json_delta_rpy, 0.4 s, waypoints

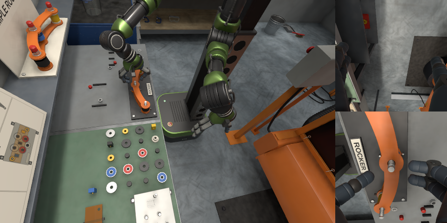R 445 202 90, -1 1 -100, 100 1 -1, 48, tips 0 -33 129, 12 32 131, -12 32 130. L 161 541 124, 3 8 -100, -100 7 -2, 126, tips 0 75 145, 12 -74 147, -12 -74 147. Base. Camera 465 762 702, -21 -50 -84, -97 20 12

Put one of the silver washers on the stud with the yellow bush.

{"right": {"position": {"x": -0.1, "y": -0.4, "z": 6.1}, "rotation": {"roll": 0.0, "pitch": 0.2, "yaw": 0.1}, "thumb": {"thumb_x": 0.0, "thumb_y": -0.3, "thumb_z": 0.4}, "index": {"index_x": 0.0, "index_y": 1.0, "index_z": 0.9}, "middle": {"middle_x": 0.0, "middle_y": 0.3, "middle_z": 0.9}}, "left": {"position": {"x": 0.2, "y": 0.0, "z": 5.8}, "rotation": {"roll": 0.0, "pitch": -0.5, "yaw": -0.4}}, "base": {"forward": 0.1, "left": 0.3, "turn_left": 0.0}}
